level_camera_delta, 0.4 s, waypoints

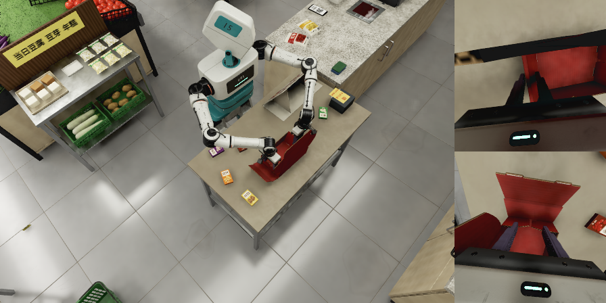R 136 1583 770, 7 100 6, -66 0 75, 66. L 312 1612 929, -9 99 -8, -74 -12 -66, 28. Base. Camera 1664, -7 88 48, 100 8 0

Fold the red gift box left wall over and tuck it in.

R499510500500500501499 L499527498508500491492 B500500500
